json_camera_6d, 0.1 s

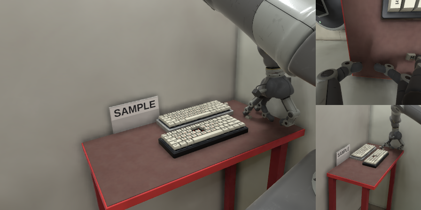R 430 61 876, 18 93 31, -38 -23 90, 29, tips 0 -27 158, 30 124 157, 0 25 160, -30 124 157. Camera 443, -8 -92 -38
{"arm": {"position": [0.430, 0.061, 0.876], "rotation": [-0.907, 0.282, -0.314, -0.381, -0.227, 0.896], "gripper": 0.029, "thumb": [0.000, -0.027, 0.158], "index": [0.030, 0.124, 0.157], "middle": [0.000, 0.025, 0.160], "ring": [-0.030, 0.124, 0.157]}}

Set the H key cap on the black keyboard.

{"arm": {"position": [0.430, 0.057, 0.874], "rotation": [-0.907, 0.282, -0.314, -0.381, -0.226, 0.897], "gripper": 0.029, "thumb": [0.000, -0.028, 0.158], "index": [0.030, 0.124, 0.158], "middle": [0.000, 0.024, 0.160], "ring": [-0.030, 0.125, 0.157]}}
